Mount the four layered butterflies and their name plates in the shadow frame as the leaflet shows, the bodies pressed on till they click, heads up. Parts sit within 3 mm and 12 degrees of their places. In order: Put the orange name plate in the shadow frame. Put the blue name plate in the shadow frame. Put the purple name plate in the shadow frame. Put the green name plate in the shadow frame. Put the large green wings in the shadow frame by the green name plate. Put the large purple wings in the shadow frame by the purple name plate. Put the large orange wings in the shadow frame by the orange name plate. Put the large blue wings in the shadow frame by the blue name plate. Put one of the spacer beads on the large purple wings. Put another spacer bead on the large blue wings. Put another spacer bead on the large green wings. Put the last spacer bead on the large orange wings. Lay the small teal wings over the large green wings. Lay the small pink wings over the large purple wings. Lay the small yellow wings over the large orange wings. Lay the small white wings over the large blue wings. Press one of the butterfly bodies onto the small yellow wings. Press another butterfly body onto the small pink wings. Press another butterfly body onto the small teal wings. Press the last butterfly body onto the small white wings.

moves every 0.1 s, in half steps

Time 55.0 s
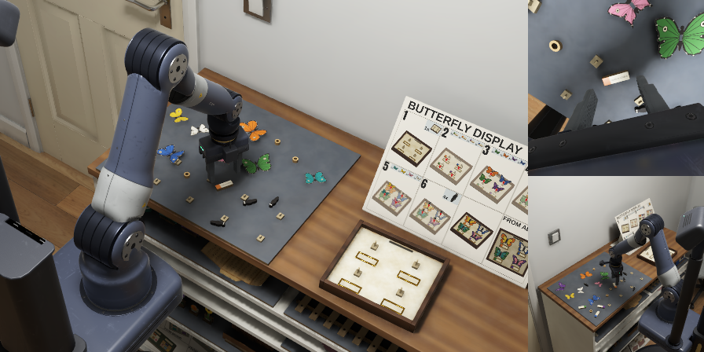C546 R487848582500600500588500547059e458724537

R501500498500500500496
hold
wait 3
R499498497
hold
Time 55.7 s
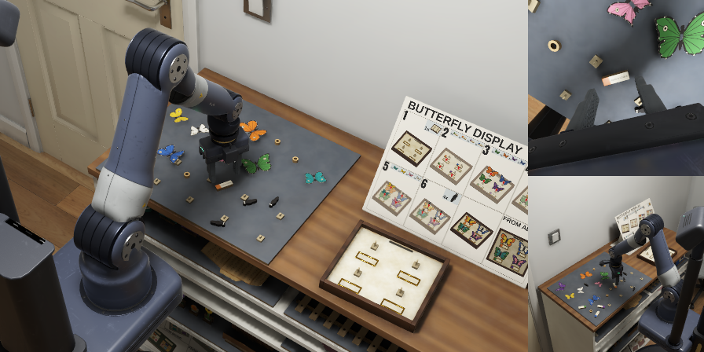C546 R487849582500600500589500546055e458724537

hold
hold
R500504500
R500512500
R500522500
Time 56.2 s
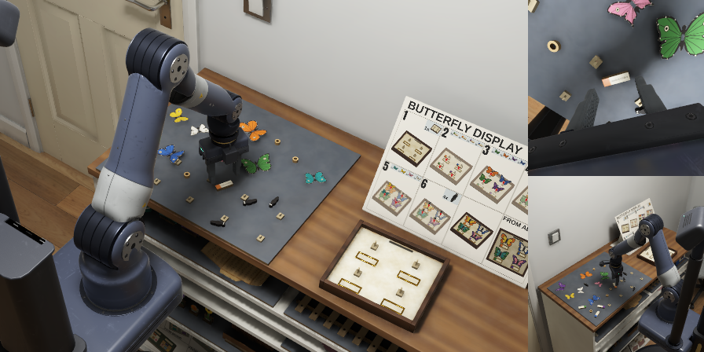C546 R487849582500600500589500546055e459724538

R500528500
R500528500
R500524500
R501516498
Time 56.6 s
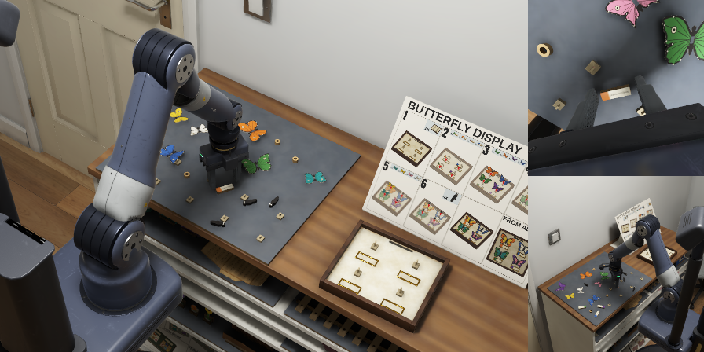C546 R487856583500600500589500546055e461727542

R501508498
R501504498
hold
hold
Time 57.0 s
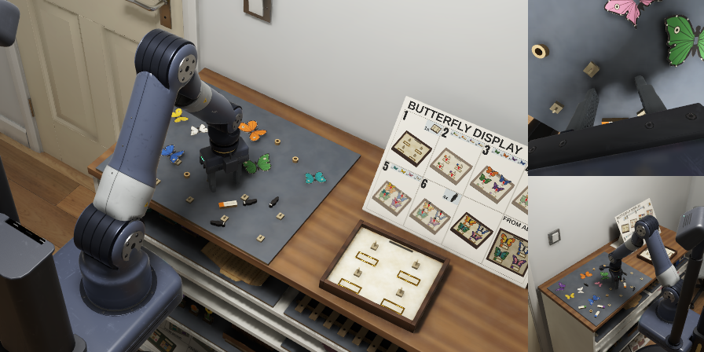C546 R487857583500600500589500546055e462728543

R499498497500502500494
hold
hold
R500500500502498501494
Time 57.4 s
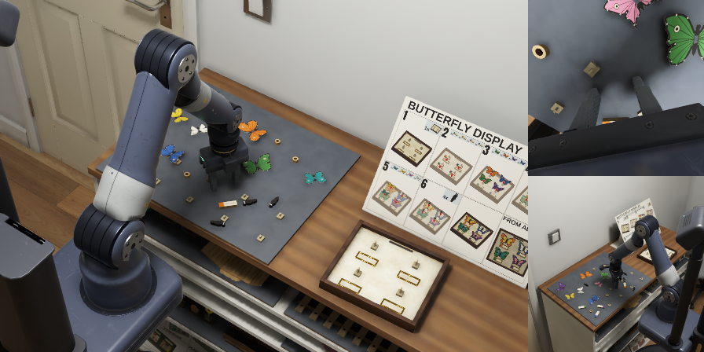C546 R487857583500600500589500546049e461728543

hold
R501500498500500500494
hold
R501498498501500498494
